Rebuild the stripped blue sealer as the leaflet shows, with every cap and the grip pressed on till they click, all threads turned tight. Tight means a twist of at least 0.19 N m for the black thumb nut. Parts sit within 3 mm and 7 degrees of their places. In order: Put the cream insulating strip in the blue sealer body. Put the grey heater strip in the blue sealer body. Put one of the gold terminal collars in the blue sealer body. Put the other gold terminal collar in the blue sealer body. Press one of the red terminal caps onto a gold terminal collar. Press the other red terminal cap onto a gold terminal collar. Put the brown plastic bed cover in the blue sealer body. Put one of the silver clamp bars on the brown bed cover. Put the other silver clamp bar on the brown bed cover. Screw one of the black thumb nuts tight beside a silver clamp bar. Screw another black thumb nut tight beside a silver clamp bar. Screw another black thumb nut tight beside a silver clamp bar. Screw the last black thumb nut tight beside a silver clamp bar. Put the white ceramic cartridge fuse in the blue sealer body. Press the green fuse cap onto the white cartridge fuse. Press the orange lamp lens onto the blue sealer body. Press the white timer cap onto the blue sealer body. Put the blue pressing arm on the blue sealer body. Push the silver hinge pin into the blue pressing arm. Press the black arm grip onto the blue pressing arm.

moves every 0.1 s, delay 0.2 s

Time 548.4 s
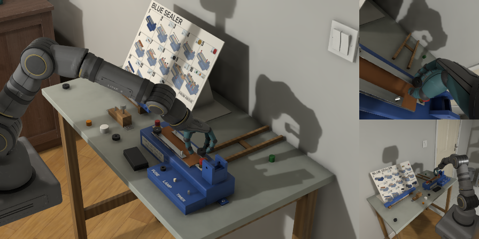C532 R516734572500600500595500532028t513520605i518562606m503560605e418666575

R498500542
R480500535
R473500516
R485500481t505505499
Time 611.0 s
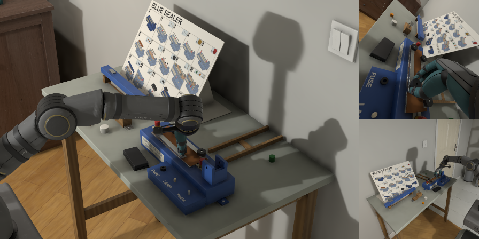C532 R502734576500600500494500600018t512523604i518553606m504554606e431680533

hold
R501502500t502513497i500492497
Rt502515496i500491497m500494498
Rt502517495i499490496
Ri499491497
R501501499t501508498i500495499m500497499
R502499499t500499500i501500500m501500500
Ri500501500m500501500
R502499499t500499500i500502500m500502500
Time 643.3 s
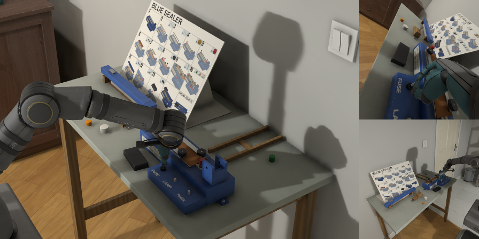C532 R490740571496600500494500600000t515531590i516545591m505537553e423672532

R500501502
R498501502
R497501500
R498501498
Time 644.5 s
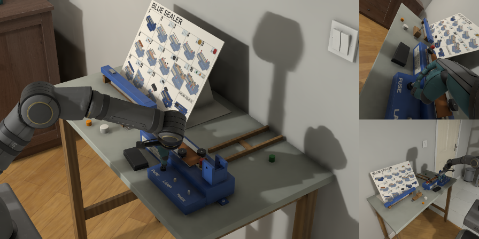C532 R490741571496600500494500600000t515531590i516546591m505537553e423672532

R500500501
hold
hold
Rt501502499i500498499
Rt500501500i500499500
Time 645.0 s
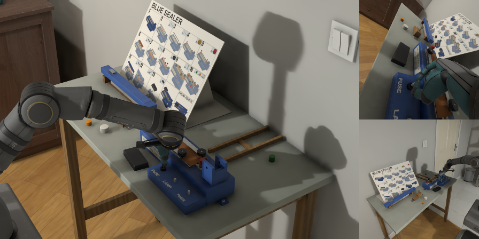C532 R490741571496600500494500600000t515531590i516546591m505537553e423672532

Rt500499500i500501500
Rt500498500i500502500
Rt500497500i500503500
Rt500497500i500503500
Rt500495500i499506500m500500503
Rt500497500m500500505
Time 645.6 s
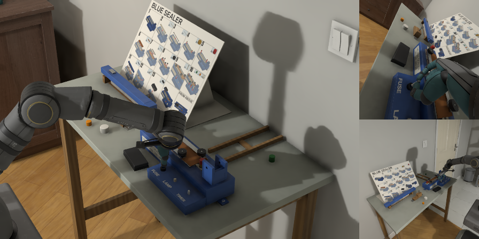C532 R490741571496600500494500600002t515528590i516549592m505537553e423672532

Rm500499506
Rm500500505
Rm500500504
hold
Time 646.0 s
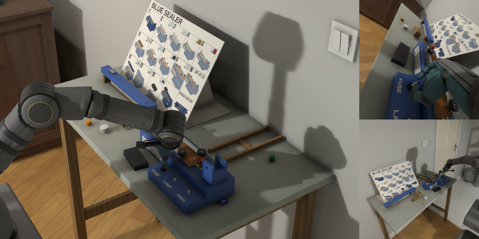C532 R490741571496600500494500600007t515525590i515553591m505536559e423672532

R500498500m500500502
R500495500
R500491500
R500487499
R500488499
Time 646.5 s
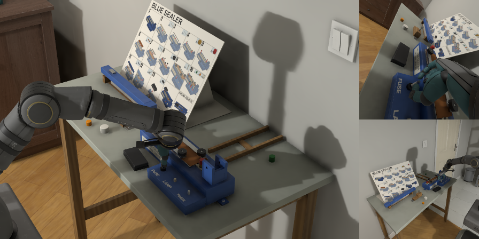C532 R490740571496600500494500600007t515525590i515554592m505536562e423672532

hold
R500496500
hold
hold
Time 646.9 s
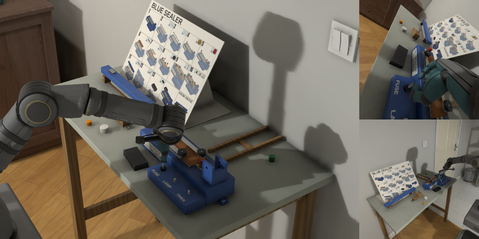C532 R490737571496600500494500600007t515525590i515554592m505536562e422671532

hold
R501500500t500502500i500497500
R501501500500500499500t500505500i501495500
hold
R500501500500500498500i501495500
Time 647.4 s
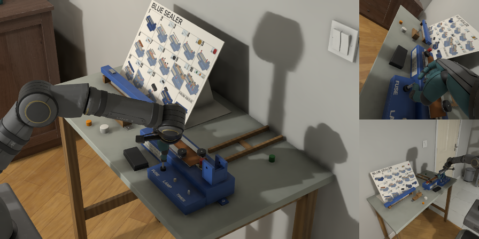C532 R490737571496600500494500600006t515526590i515552592m505536562e422671532

R499501500500500498500i500495500
R499502500500500498500t500502500i500495500
R500502500500500498500t499503500i500495500
R500502500t499503500
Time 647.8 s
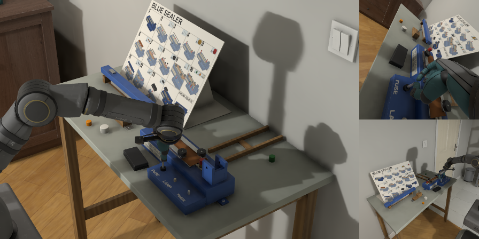C532 R490737571499600500494500600000t515530590i516545592m505536562e421670532

R500503500t500504500
R500505500t500504500
R500507500t500504500
R500509499t501502499i501497498m500500499
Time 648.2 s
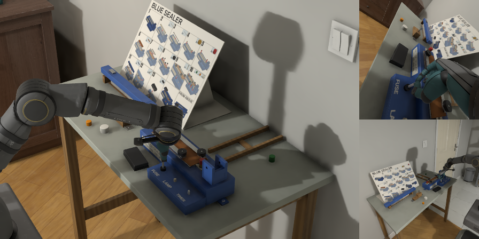C532 R490738571500600500494500600000t514533591i516543592m505536562e421670532

R501511499t502506496i502492495m500500498
R501513499t502511492i503487491m500500497
R501515499t502514491i503486490m500500497
R501516499t502514492i503487491m500500497
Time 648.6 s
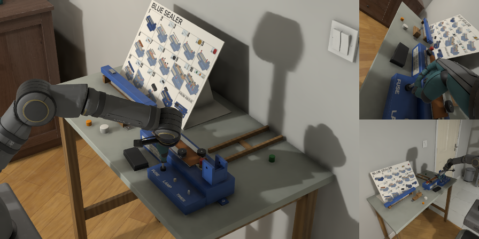C532 R490739571500600500494500600000t515534589i516542590m505536561e421670532

R501518499i503487492m500500497
R501519499
R501518500m500500497
R500517500
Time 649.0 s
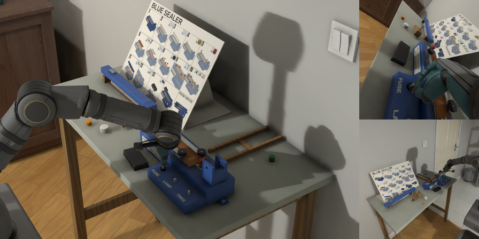C532 R490742571500600501494499600000t514534589i516542590m506536557e422671532

Rm500500498
R500513500m500500498
Rm500501498
hold
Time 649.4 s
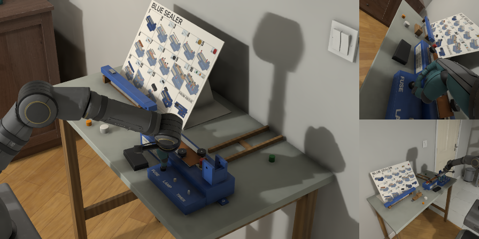C532 R490743571501600501494499600000t515534589i516542589m506537554e422671532

Rm500501499
hold
R500510501
R500508501
R500505501
R500501500
R500497500
R500494500
R500493500
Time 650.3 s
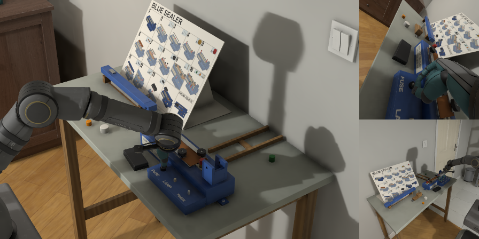C532 R490743571500600500494500600000t514534589i516542590m506538553e422671532

hold
hold
hold
hold
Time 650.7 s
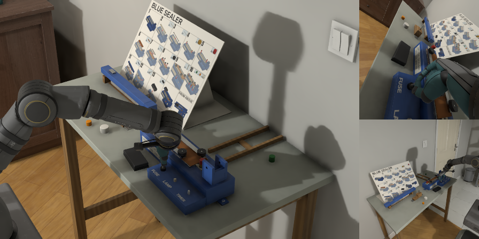C532 R490741571500600500494500600000t514534590i516542591m506538553e422670532

R501491500500503500500t502512492i502490492m500500501
R501482500500506500500t501501498i500501498m500500502
R503473501500511500500t499488501i498515500m500499505
R506469501500515500500t499483502i497520501m500498507
R511469502500518500500m500500504
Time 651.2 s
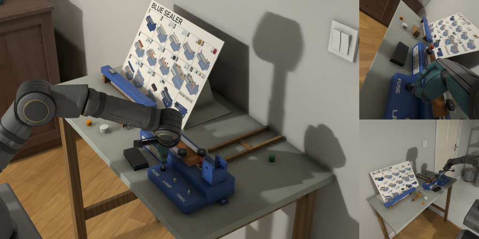C532 R490739571500600500497500600000t515534590i516542590m506538554e421670532

R517472503500519500500t500492500i499508501m500500505
R525479505500519500500
R531487506500519500500i500499500
R534494506500517499500i500499500
